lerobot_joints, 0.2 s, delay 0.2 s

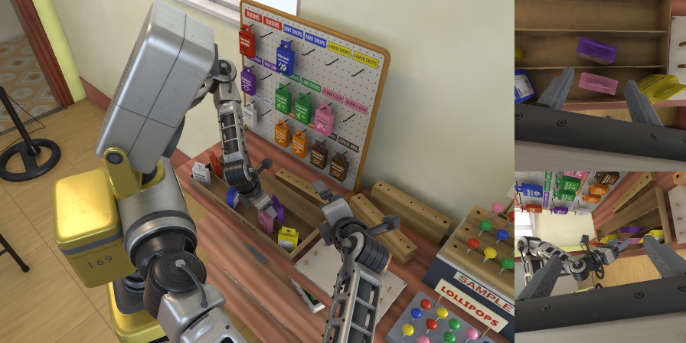R joints 71 73 -64 122 -57 46 -151, 405 -126 355, 23 85 -47, 26 -52 -81, 110. L joints 95 30 -126 130 47 -74 123, 363 125 111, 42 8 -90, 18 -98 0, 69. Torso joints 477. Base. Camera 62 -569 1002, 26 66 -70, 92 -38 -1
{"right_j1.pos": 71.4, "right_j2.pos": 72.8, "right_j3.pos": -64.1, "right_j4.pos": 122.2, "right_j5.pos": -56.6, "right_j6.pos": 45.8, "right_j7.pos": -151.0, "right_grip.pos": 100, "left_j1.pos": 95.2, "left_j2.pos": 29.6, "left_j3.pos": -126.4, "left_j4.pos": 129.7, "left_j5.pos": 46.7, "left_j6.pos": -74.0, "left_j7.pos": 123.4, "left_grip.pos": 63, "t1.pos": 476.9, "forward.pos": 0.0, "left.pos": 0.0, "turn_left.pos": 0.0}

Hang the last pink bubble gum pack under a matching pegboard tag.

{"right_j1.pos": 71.2, "right_j2.pos": 72.9, "right_j3.pos": -64.2, "right_j4.pos": 122.2, "right_j5.pos": -56.5, "right_j6.pos": 45.6, "right_j7.pos": -151.3, "right_grip.pos": 100, "left_j1.pos": 86.4, "left_j2.pos": 28.9, "left_j3.pos": -127.2, "left_j4.pos": 124.1, "left_j5.pos": 39.4, "left_j6.pos": -73.2, "left_j7.pos": 124.3, "left_grip.pos": 63, "t1.pos": 478.5, "forward.pos": -0.2, "left.pos": 0.0, "turn_left.pos": 0.0}
